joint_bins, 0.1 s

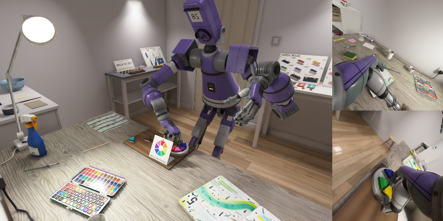R joints 81 27 -73 93 71 -53 -43, 483 33 771, 20 1 -98, -8 100 -1, 18, tips 17 23 107, 18 69 108, 6 45 62, -11 43 56. L joints 36 51 25 131 57 -87 87, 483 324 1057, 47 -62 -62, -69 -70 18, 96, tips 15 12 123, 21 -106 124, 4 -106 125, -13 -107 122. Torso joints 398. Base. Camera 1134 571 1342, -69 -61 -40, -66 75 -1

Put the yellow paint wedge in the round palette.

130 130 129 131 129 125 130 66 127 124 128 127 132 128 128 127 131 128 126 131 128 128 128 128 128 128 128 255 128 128 128 128 128 128 128 128 128 128 128 128 128 128 128 128
